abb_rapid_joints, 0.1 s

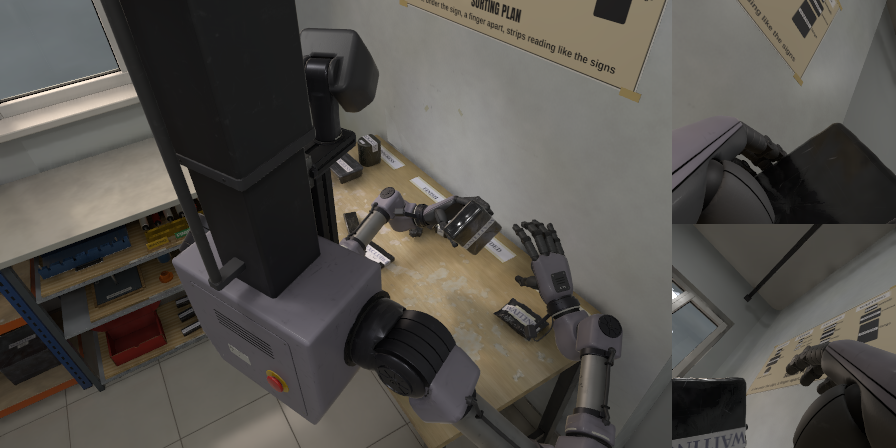R joints 1 49 107 161 -38 -97, 505 -231 280, 58 77 -26, 17 19 97, 96, tips 15 -23 117, 27 116 118, 5 117 119, -17 117 115, -42 112 96. L joints 33 -10 71 98 -74 -22, 565 -89 253, -37 -93 -4, -73 32 -60, 96, tips 15 15 122, 26 -103 125, 5 -101 126, -16 -102 122, -38 -95 107. Torso joints 390. Base. Camera -313 -414 1075, 56 50 -66, 60 -79 -9
T_ROB_R: MoveAbsJ [1.4,49.0,107.5,160.6,-38.0,-96.7], vmax, fine, tool0;
T_ROB_R: g_MoveTo 96.0;
T_ROB_R: Set_thumb [14.9,-22.9,117.5];
T_ROB_R: Set_index [27.1,116.1,117.7];
T_ROB_R: Set_middle [5.0,116.7,119.0];
T_ROB_R: Set_ring [-17.3,117.5,115.0];
T_ROB_R: Set_little [-42.0,112.0,96.2];
T_ROB_L: MoveAbsJ [33.1,-10.1,71.2,97.9,-74.1,-22.2], vmax, fine, tool0;
T_ROB_L: g_MoveTo 96.0;
T_ROB_L: Set_thumb [14.8,14.9,121.8];
T_ROB_L: Set_index [25.7,-102.9,125.3];
T_ROB_L: Set_middle [5.0,-101.2,125.7];
T_ROB_L: Set_ring [-15.7,-102.0,122.0];
T_ROB_L: Set_little [-38.2,-95.1,106.7];
Set_torso [390.2];
Set_base [0.0,0.0,0.0];

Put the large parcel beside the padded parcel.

T_ROB_R: MoveAbsJ [1.4,48.9,107.5,160.6,-37.9,-96.8], vmax, fine, tool0;
T_ROB_R: Set_thumb [14.9,-22.8,117.7];
T_ROB_R: Set_index [27.0,116.2,117.6];
T_ROB_R: Set_middle [5.0,116.6,119.1];
T_ROB_R: Set_ring [-17.2,117.4,115.3];
T_ROB_R: Set_little [-41.9,112.1,96.4];
T_ROB_L: MoveAbsJ [32.3,-7.8,71.7,104.6,-74.2,-36.7], vmax, fine, tool0;
T_ROB_L: g_MoveTo 86.8;
T_ROB_L: Set_thumb [15.5,-15.0,126.4];
T_ROB_L: Set_index [23.8,-79.7,129.3];
T_ROB_L: Set_middle [4.0,-87.1,125.8];
T_ROB_L: Set_ring [-14.8,-94.2,123.5];
T_ROB_L: Set_little [-38.1,-95.1,106.8];
Set_base [0.1,0.2,0.0];
